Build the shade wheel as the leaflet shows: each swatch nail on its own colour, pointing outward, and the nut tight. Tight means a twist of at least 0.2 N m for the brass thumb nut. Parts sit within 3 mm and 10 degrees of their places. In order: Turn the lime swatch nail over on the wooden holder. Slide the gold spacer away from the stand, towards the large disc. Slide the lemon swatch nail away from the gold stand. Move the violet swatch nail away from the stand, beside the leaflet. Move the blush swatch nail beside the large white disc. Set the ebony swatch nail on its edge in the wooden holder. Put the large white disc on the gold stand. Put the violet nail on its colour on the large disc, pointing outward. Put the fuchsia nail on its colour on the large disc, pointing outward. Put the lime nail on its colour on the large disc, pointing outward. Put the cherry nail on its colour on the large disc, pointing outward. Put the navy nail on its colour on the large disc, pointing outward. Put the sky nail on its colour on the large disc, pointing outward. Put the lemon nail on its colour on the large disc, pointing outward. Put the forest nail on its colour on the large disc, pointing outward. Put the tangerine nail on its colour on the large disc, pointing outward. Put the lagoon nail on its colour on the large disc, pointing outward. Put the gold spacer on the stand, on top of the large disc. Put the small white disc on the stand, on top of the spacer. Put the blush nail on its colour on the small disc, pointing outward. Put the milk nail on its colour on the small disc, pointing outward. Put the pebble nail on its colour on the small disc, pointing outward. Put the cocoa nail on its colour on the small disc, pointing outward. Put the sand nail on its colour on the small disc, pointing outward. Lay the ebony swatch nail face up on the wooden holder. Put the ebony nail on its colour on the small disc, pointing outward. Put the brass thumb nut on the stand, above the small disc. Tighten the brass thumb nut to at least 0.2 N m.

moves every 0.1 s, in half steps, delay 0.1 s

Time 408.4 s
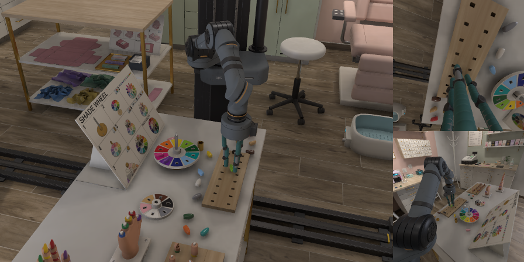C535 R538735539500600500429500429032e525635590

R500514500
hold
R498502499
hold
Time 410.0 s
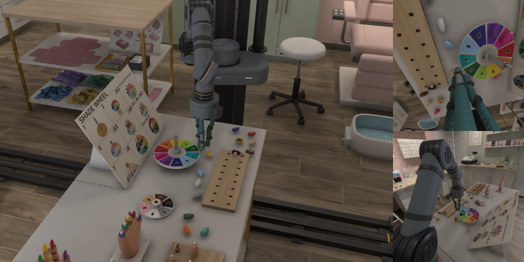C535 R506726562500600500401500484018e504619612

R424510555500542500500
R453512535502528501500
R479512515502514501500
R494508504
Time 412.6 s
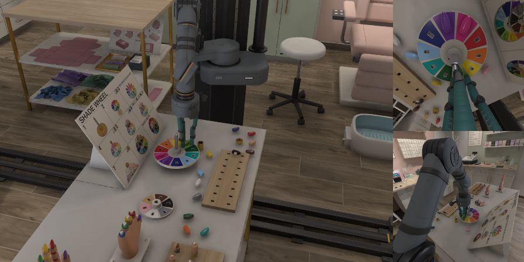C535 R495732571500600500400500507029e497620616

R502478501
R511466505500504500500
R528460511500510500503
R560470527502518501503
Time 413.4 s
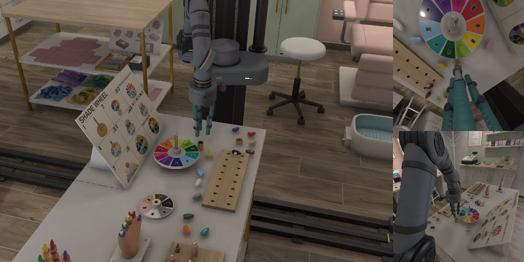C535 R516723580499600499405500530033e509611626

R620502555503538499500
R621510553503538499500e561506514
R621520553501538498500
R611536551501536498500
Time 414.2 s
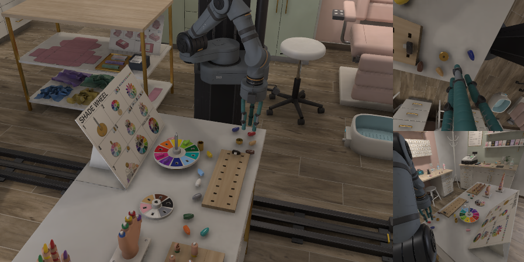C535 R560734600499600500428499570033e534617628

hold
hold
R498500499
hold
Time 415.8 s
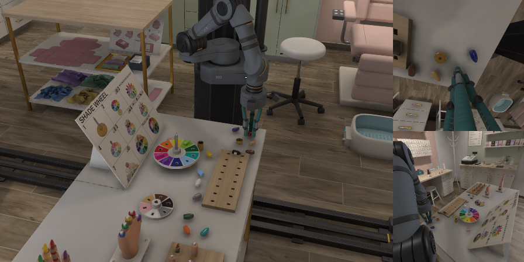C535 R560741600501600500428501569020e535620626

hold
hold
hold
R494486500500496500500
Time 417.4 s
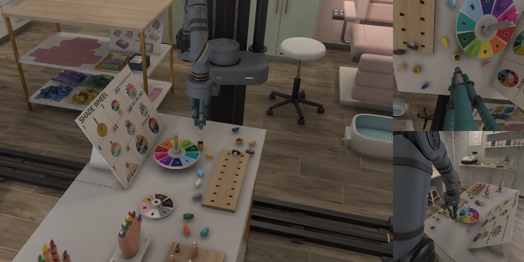C535 R502721583502600501434501425019e498611627

R390502430497402501500
R397504428497406501500
R408508435497416503500
R434518450497438503500
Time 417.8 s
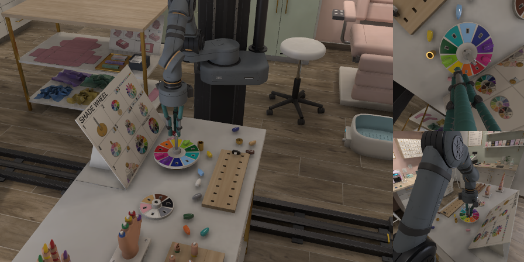C535 R480722569502600501498501400019e488619616

R458530466497460503500
R482530482497480501500
R495524491
R501514498499500502500
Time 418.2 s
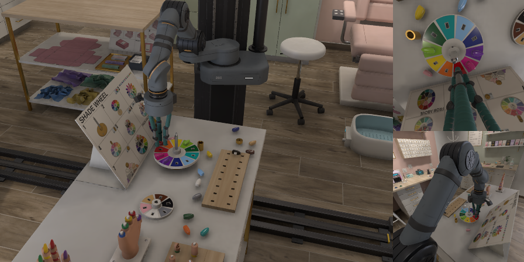C535 R472727562501600500524500403019e485624611

hold
hold
hold
hold
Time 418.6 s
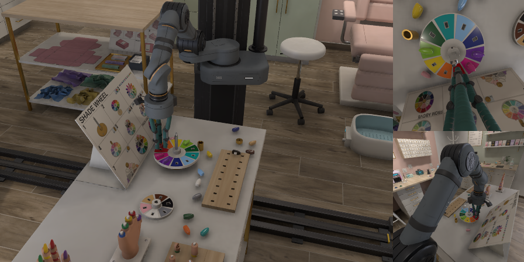C535 R472728562500600500524500403019e485624611

hold
R501502498
R500506500
R500510500
R500512500
R500512500
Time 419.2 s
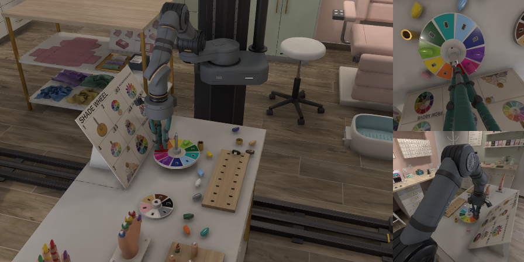C535 R472730562500600500524500403019e485625610

R500512500
R499512502
hold
hold
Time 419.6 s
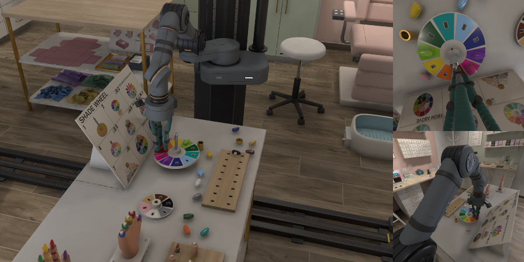C535 R472732562500600500524500403019e485626610

hold
R498500499500500500510
hold
hold
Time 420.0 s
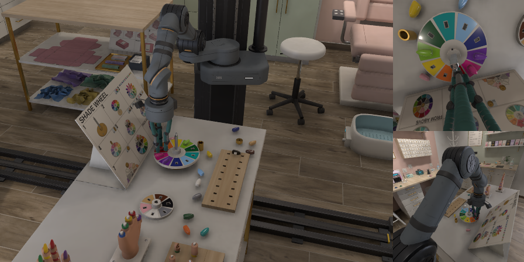C535 R472732562500600500524500403022e485626609

hold
R503500499
R502492501
R502482501
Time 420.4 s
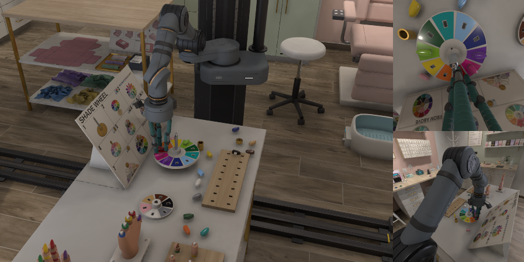C535 R472732562500600500524500403029e485625610

R503474503500498500500
R509472510500496500503e505488519
R527480530500490500500
R547490554500482500500
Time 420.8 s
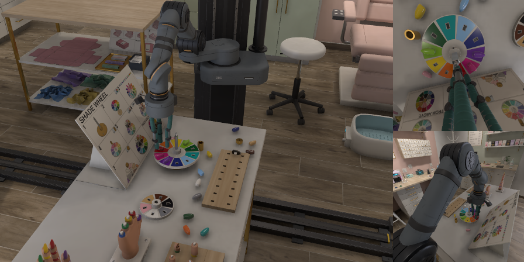C535 R473726564500600500526500404032e487622614

R570496572500476500500
R587498583500470500500
R597500585503468499500
R601500582503468499500
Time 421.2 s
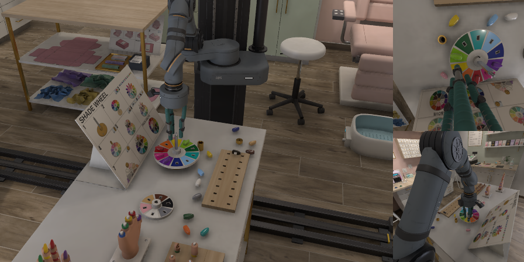C535 R489726579500600499545499410032e495613626

R606500575503466499500
R610500570503466499500
R614500565503466499500
R617500558503468499500
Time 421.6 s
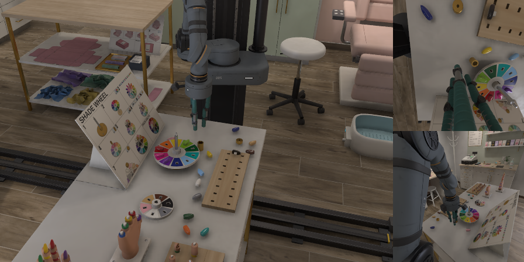C535 R512726595499600499565500424032e507608635

R620506551503468497500e554498515
R620514544502468496500
R608528537502472496500
R591540526503476499500
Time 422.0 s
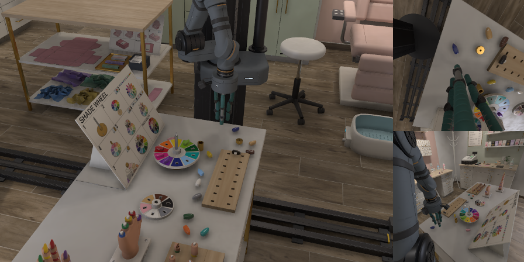C535 R537728606499600499581500442032e519608637

R561540514503484499500
R532530506501492498500
R512516503
hold
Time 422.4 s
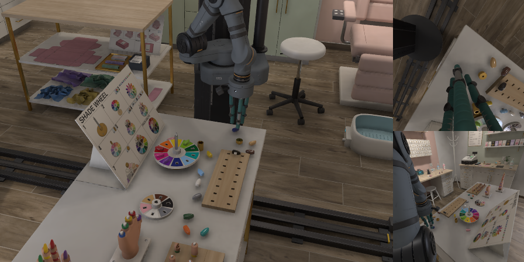C535 R548735609499600500587501450032e528612633

hold
hold
R498510499501500498500
R496520498
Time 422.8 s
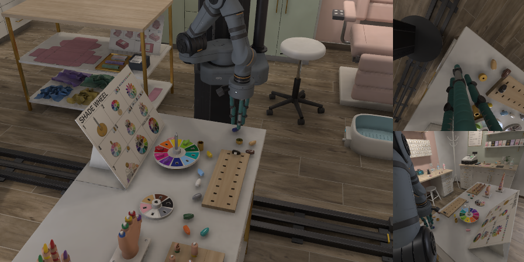C535 R548735609500600500587500450032e528612633

R496524498
R500522500500500500468
R502514501
hold
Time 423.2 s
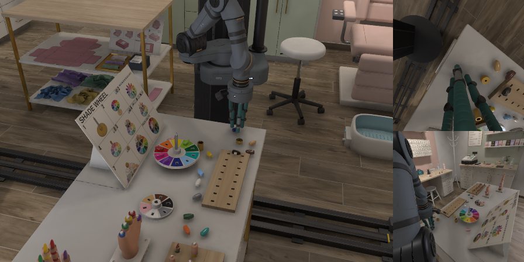C535 R548740609500600500587500450029e529615630

R500502500
hold
hold
R500500500
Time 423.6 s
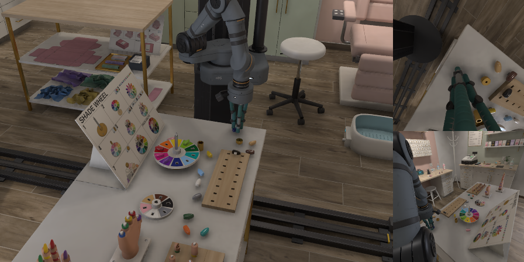C535 R548741609501600500587500450020e529615630

hold
hold
R494484493500504500500
R487468484500512500500
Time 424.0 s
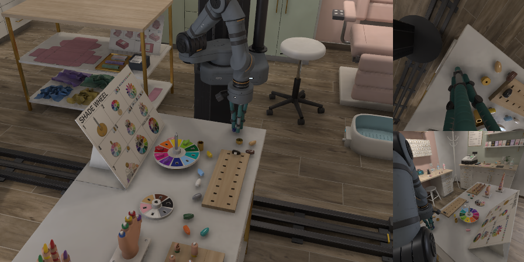C535 R548740609500600500587500450019e529614630

R467450463500532500500
R447440440500552500500
R428444417500570500500
R414458403501582503500
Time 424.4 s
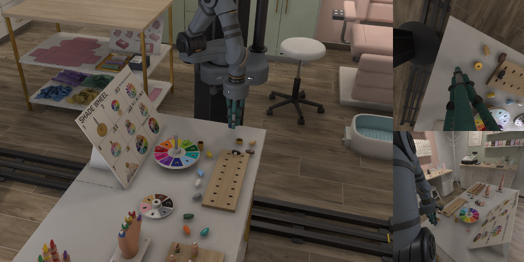C535 R539729599502600500569499427019e518610631

R410478397501586503500e454520460
R411494395499588502500
R408502396498588504500
R406504395498588504500
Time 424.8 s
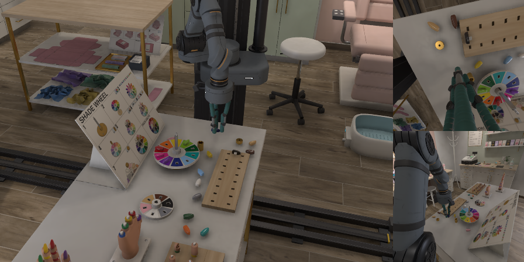C535 R520724577501600501511501401019e508615619

R409504394498590504500
R408502396497588503500
R410502397497586501500
R416504403497582501500
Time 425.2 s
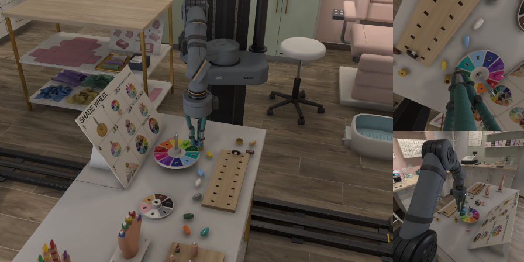C535 R501725556501600501449502414019e500624604

R433510421498566504500
R450514441498548504500
R472516467497528503500
R488514487
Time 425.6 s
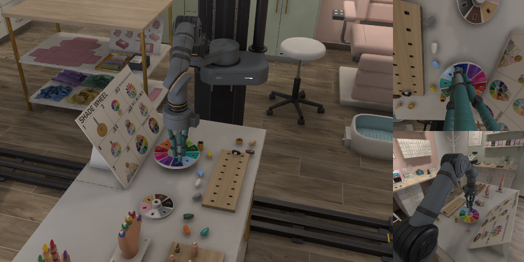C535 R488727541501600501417502444019e496633594

R497508497497502501500
hold
hold
hold
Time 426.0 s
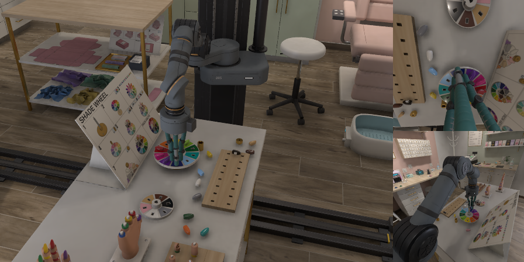C535 R487728540500600500416500446019e496633594

hold
R502504501
R504506502500498500500
R502510501
R500510500
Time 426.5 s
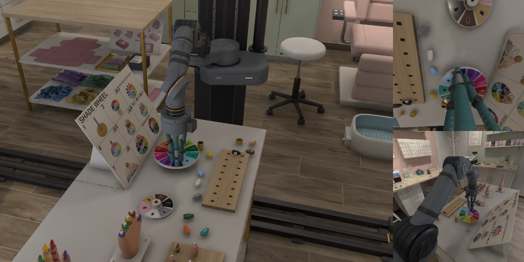C535 R488729540500600500416500446019e496634594

R500512500
R500512500
R500512500
R500508500
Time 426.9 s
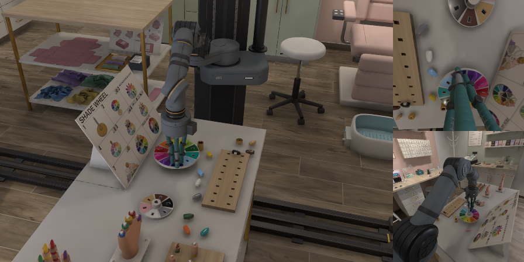C535 R488732540500600500416500446019e496635593

hold
hold
R500502500500500500510
hold
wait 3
